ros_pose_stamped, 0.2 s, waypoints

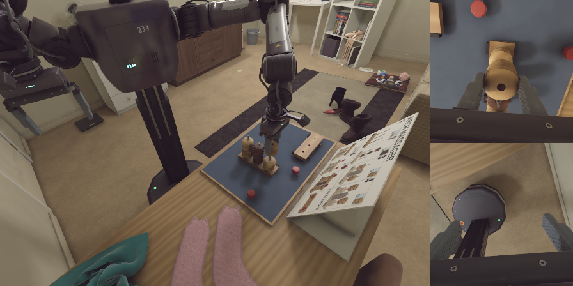R 368 -249 397, 0 0 -100, 0 -100 0, 110. L 503 315 148, 0 0 -100, 35 -94 0, 44. Base. Camera 901 -57 662, -68 26 -68, 43 90 -9
right_pose: {position: {x: 0.3679, y: -0.2489, z: 0.3968}, orientation: {x: -1.000, y: 0.000, z: 0.001, w: 0.001}}
right_gripper: {position: 0.1100}
left_pose: {position: {x: 0.5027, y: 0.3153, z: 0.1479}, orientation: {x: -0.984, y: -0.178, z: -0.001, w: 0.001}}
left_gripper: {position: 0.0441}
base: {forward: 0.0000, left: 0.0000, turn_left: 0.000}

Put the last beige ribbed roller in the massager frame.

right_pose: {position: {x: 0.3673, y: -0.2489, z: 0.3969}, orientation: {x: -1.000, y: 0.000, z: 0.000, w: 0.001}}
left_pose: {position: {x: 0.5027, y: 0.3153, z: 0.1139}, orientation: {x: -0.983, y: -0.186, z: 0.000, w: 0.003}}
left_gripper: {position: 0.0345}
base: {forward: -0.0003, left: 0.0003, turn_left: 0.000}
